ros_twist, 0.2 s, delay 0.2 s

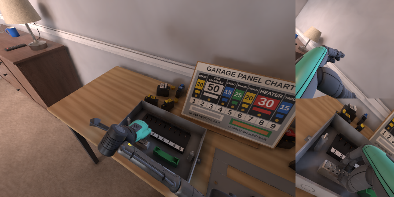R 417 16 46, 9 -4 -99, 81 -58 10, 5, tips 16 36 123, 26 56 125, 7 57 124, -10 43 56, -22 42 51. L 413 397 382, 72 -70 -4, -65 -64 -40, 96, tips 15 12 123, 21 -106 124, 4 -106 125, -13 -107 122, -28 -104 102. Base. Camera 129 -5 533, 73 -5 -68, -6 -100 1

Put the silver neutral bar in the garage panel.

right_twist: {linear: {x: 0.000, y: 0.000, z: 0.000}, angular: {x: 0.00, y: 0.00, z: 0.00}}
right_gripper: {position: 0.000}
right_thumb: {thumb_x: 0.000, thumb_y: 0.000, thumb_z: 0.000}
right_index: {index_x: 0.000, index_y: 0.000, index_z: 0.000}
right_middle: {middle_x: 0.000, middle_y: 0.000, middle_z: 0.000}
right_ring: {ring_x: 0.000, ring_y: 0.000, ring_z: 0.000}
right_little: {little_x: 0.000, little_y: 0.000, little_z: 0.000}
left_twist: {linear: {x: 0.000, y: 0.000, z: 0.000}, angular: {x: 0.00, y: 0.00, z: 0.00}}
left_gripper: {position: 0.096}
left_thumb: {thumb_x: 0.000, thumb_y: 0.000, thumb_z: 0.000}
left_index: {index_x: -0.010, index_y: 0.000, index_z: 0.000}
left_middle: {middle_x: 0.000, middle_y: 0.075, middle_z: 0.000}
left_ring: {ring_x: 0.000, ring_y: 0.040, ring_z: 0.005}
left_little: {little_x: 0.000, little_y: 0.005, little_z: 0.005}
cmd_vel: {linear: {x: 0.000, y: 0.000}, angular: {z: 0.00}}
